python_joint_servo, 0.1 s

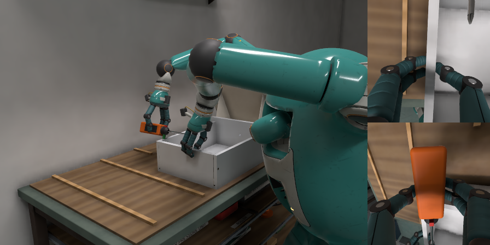R joints 55 112 -52 109 116 -56 151, 424 -442 156, 24 22 -95, -72 -62 -32, 35, tips 0 -24 145, 12 28 146, -12 28 146. L joints 125 3 -90 90 -96 60 -22, 315 -258 118, 22 -27 -94, -77 -64 1, 8, tips 0 16 144, 12 -10 145, -12 -9 145. Torso joints 454. Base. Camera 504 799 480, -15 -96 -24, -99 16 -3
right.servo_j([0.956, 1.952, -0.900, 1.901, 2.022, -0.982, 2.635])
right.gripper.move(0.035)
right.move_thumb(0.000, -0.024, 0.145)
right.move_index(0.012, 0.028, 0.146)
right.move_middle(-0.012, 0.028, 0.146)
left.servo_j([2.177, 0.052, -1.571, 1.576, -1.673, 1.046, -0.387])
left.gripper.move(0.008)
left.move_thumb(0.000, 0.016, 0.144)
left.move_index(0.012, -0.010, 0.145)
left.move_middle(-0.012, -0.009, 0.145)
torso.move(0.454)
base.move(0.000, 0.000, 0.000)

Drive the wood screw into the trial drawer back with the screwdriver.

right.servo_j([0.951, 1.939, -0.901, 1.900, 2.008, -0.975, 2.643])
right.gripper.move(0.020)
right.move_thumb(0.000, 0.008, 0.129)
right.move_index(0.012, 0.001, 0.137)
right.move_middle(-0.012, 0.000, 0.136)
left.servo_j([2.172, 0.046, -1.574, 1.569, -1.677, 1.041, -0.387])
left.gripper.move(0.000)
left.move_thumb(0.000, -0.015, 0.127)
left.move_index(0.012, 0.014, 0.133)
left.move_middle(-0.012, 0.014, 0.133)
